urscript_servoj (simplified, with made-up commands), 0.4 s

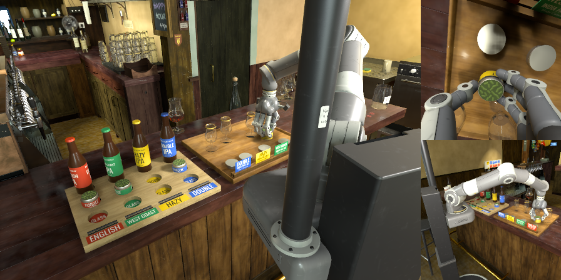R joints 46 63 51 77 -72 75 -127, 693 -189 47, 0 0 -100, -47 88 0, 51, tips 0 -38 175, 30 19 178, 0 37 178, -30 22 178. Torso joints 987. Base. Camera -376 403 622, 85 -25 -46, -29 -95 -4
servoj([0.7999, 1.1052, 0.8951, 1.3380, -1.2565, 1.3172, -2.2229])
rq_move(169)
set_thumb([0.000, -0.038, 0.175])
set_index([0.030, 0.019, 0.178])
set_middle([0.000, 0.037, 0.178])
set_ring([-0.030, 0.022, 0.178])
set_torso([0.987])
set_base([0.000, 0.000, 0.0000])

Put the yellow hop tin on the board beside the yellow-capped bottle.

servoj([0.8061, 1.0727, 0.9045, 1.3555, -1.2433, 1.3328, -2.2261])
rq_move(194)
set_thumb([0.000, -0.013, 0.168])
set_index([0.030, 0.005, 0.173])
set_middle([0.000, 0.020, 0.174])
set_ring([-0.030, 0.007, 0.173])
set_base([0.000, 0.000, 0.0005])
